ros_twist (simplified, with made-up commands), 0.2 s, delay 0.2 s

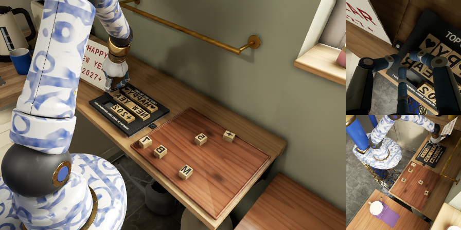R 446 351 61, -2 35 -94, 0 -94 -35, 25, tips 0 -17 144, 21 9 146, -20 8 146. Base. Camera 20 -359 605, 57 51 -65, 69 -72 4

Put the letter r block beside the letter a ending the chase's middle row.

twist: {linear: {x: 0.001, y: 0.001, z: -0.018}, angular: {x: 0.00, y: 0.00, z: 0.00}}
gripper: {position: 0.010}
thumb: {thumb_x: 0.000, thumb_y: 0.000, thumb_z: 0.000}
index: {index_x: 0.000, index_y: 0.000, index_z: 0.000}
middle: {middle_x: 0.000, middle_y: 0.000, middle_z: 0.000}
cmd_vel: {linear: {x: 0.000, y: 0.000}, angular: {z: 0.00}}
